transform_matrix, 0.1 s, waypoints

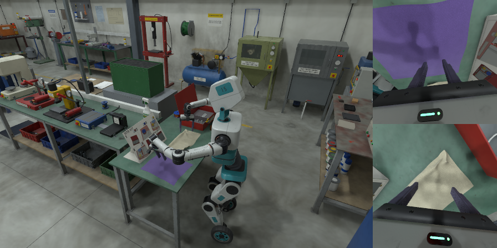R 457 -299 72, 3 7 -100, -90 -44 -6, 110. L 536 166 63, -8 -34 -94, 97 -25 1, 50. Base. Camera -59 1495 1219, 24 -83 -50, -96 -27 0
right matrix: 0.440 -0.897 0.034 0.457 -0.896 -0.437 0.074 -0.299 -0.052 -0.063 -0.997 0.072; gripper: 0.110
left matrix: 0.240 0.967 -0.079 0.536 0.907 -0.253 -0.336 0.166 -0.345 0.009 -0.939 0.063; gripper: 0.050
base: 0.000 0.000 0.000

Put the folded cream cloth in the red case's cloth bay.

right matrix: 0.611 -0.788 0.075 0.447 -0.791 -0.612 0.006 -0.278 0.041 -0.063 -0.997 0.071
left matrix: 0.191 0.979 -0.071 0.525 0.920 -0.204 -0.334 0.239 -0.341 -0.002 -0.940 0.063
base: 0.000 0.000 -0.001
